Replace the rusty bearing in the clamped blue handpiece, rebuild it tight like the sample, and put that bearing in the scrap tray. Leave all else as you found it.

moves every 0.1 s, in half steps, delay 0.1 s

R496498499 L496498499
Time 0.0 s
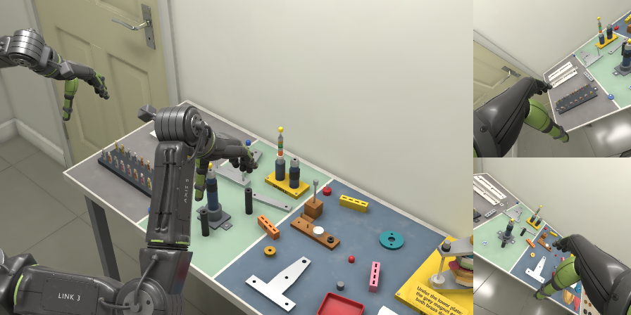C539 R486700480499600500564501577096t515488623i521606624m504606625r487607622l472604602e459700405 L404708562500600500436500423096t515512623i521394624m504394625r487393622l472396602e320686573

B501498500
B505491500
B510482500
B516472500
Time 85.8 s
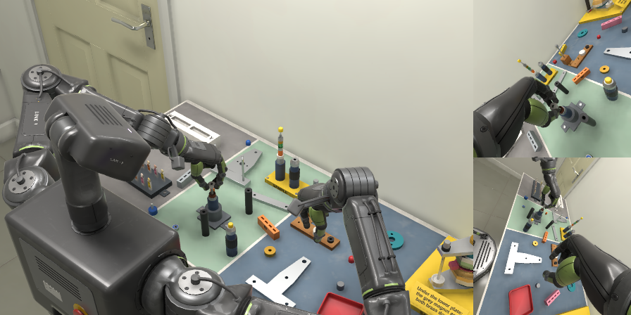C539 R532731474500600500461500592016t515525625i515568626m506543574r490540566l479539560e551709384 L477752536507600503408507462009t515465624i524442625m506440625r490457556l478458551e382693559

L498488499
hold
hold
hold
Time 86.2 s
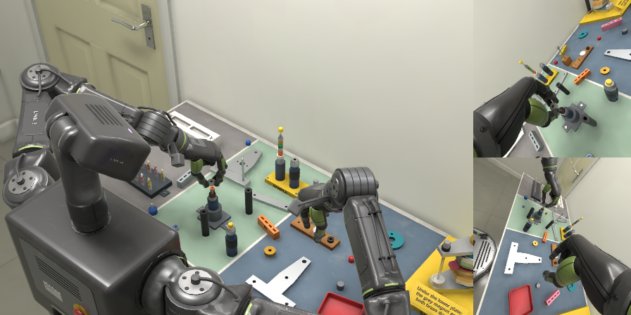C539 R532731474500600500461500592016t515525625i515568626m506543574r490540566l479539560e551709384 L477750537507600503408507462009t515465623i524441625m506440625r490457556l478458551e382692559

Lt502479492
Lt502481492i498511496m500510495
Lt502482493i498510496
Lt502483494i498510497m500509496
Lt502486495i498508497m499507497
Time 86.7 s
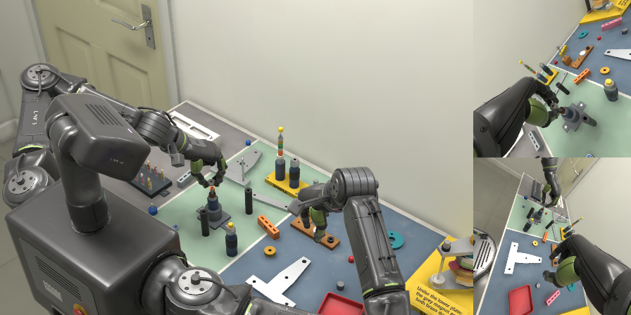C539 R532731474500600500461500592016t515525625i515568626m506543574r490540566l479539560e551709384 L477750537506600503408507462009t515465624i524442625m507440625r490457556l478458551e382692559

Lt501489497i499506498m499505498
L498496499
L496486499
R496498501 L493476502
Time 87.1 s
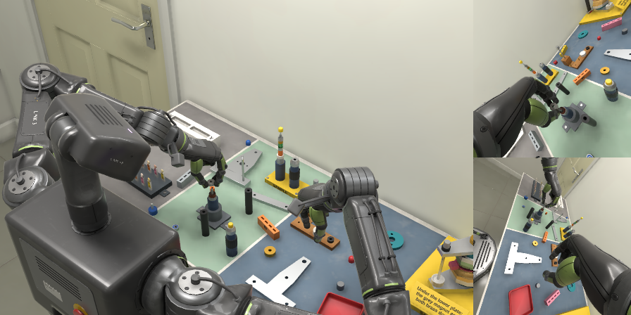C539 R532731474500600500461500592016t515525625i515568626m506543574r490540566l479539560e551709384 L477750537506600503408507462010t515466624i524442625m506440625r490457556l478458551e382692559

R489498507 L479468512
R482498517 L461464525
R466496533 L437470541e417500478
R451496550 L421478553
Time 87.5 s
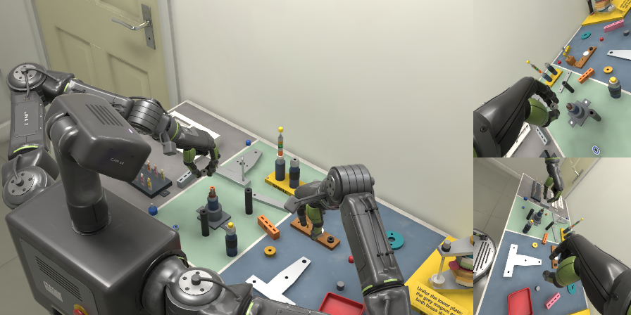C539 R530731477500600499462500592016t515525625i515568626m506543574r490540566l479539560e551709386 L472743541506600503408507462010t515466624i524442625m506440625r490457556l478458551e375691558

R438498564 L412480558
R431498573 L410482560
R428498576 L409480562
R428498576e502490608 L410480560
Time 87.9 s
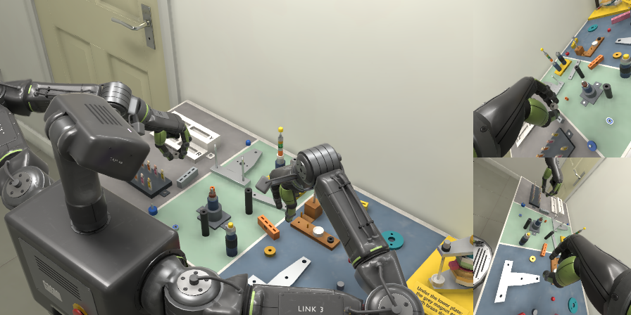C539 R517731492500600499461501592016t515525625i515568626m506543574r490540566l479539560e555709404 L453739554507600502408507462010t515466624i524442625m506440625r490457556l478458551e353696550

R428498576 L411480558
R428498576 L412480558
R428500576 L410480560
R429498574e469484599 L412480558
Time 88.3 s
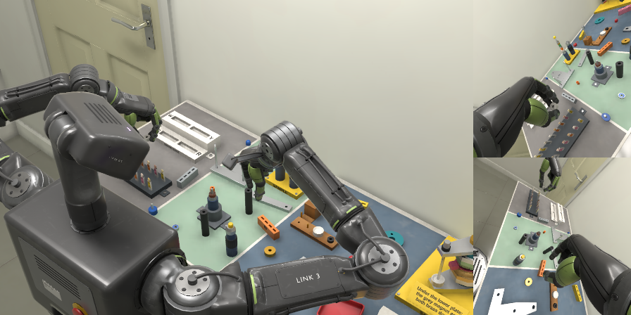C539 R501731509500600499461501592016t515525625i515568626m506543574r490540566l479539560e554707427 L434735568507600502408507462010t515466624i524442625m506440625r490457556l478458551e338704540

R429498574e465482592 L421482551
R430498575 L434484542
R434502571 L456488528
R440512565 L474492517
